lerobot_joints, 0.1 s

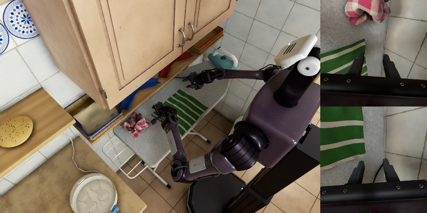R joints 22 42 -43 84 -18 -34 -25, 623 -247 976, 68 8 -73, 73 3 69, 41. L joints 26 21 -50 79 -8 -44 -35, 624 58 976, 67 -17 -72, 72 -8 69, 41. Torso joints 944. Base. Camera 51 623 2140, 40 -42 -81, -74 -67 -2
{"right_j1.pos": 22.0, "right_j2.pos": 42.0, "right_j3.pos": -42.7, "right_j4.pos": 84.3, "right_j5.pos": -17.8, "right_j6.pos": -34.1, "right_j7.pos": -24.8, "right_grip.pos": 37, "left_j1.pos": 26.1, "left_j2.pos": 21.3, "left_j3.pos": -50.0, "left_j4.pos": 79.5, "left_j5.pos": -8.2, "left_j6.pos": -44.1, "left_j7.pos": -35.3, "left_grip.pos": 38, "t1.pos": 944.0, "forward.pos": 0.0, "left.pos": 0.0, "turn_left.pos": 0.0}

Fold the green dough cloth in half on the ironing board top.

{"right_j1.pos": 17.4, "right_j2.pos": 46.1, "right_j3.pos": -43.7, "right_j4.pos": 91.0, "right_j5.pos": -12.8, "right_j6.pos": -35.3, "right_j7.pos": -25.4, "right_grip.pos": 43, "left_j1.pos": 23.5, "left_j2.pos": 25.3, "left_j3.pos": -55.6, "left_j4.pos": 86.9, "left_j5.pos": 0.0, "left_j6.pos": -47.6, "left_j7.pos": -37.5, "left_grip.pos": 43, "t1.pos": 944.0, "forward.pos": 0.0, "left.pos": 0.1, "turn_left.pos": 0.0}
